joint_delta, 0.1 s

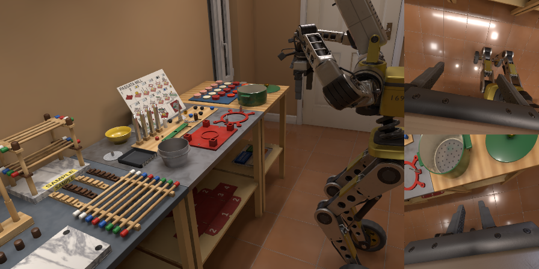R joints 132 73 -124 79 -74 76 4, 497 -480 221, 37 12 -92, 0 -99 -13, 29. L joints 165 74 -117 125 133 -115 52, 239 299 327, 0 0 -100, -8 -100 0, 110. Torso joints 351. Base. Camera -29 1435 709, 50 -76 -43, -86 -50 -10

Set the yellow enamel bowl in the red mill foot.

R499498500499501500500500 L499500499499499500499500 B519501528
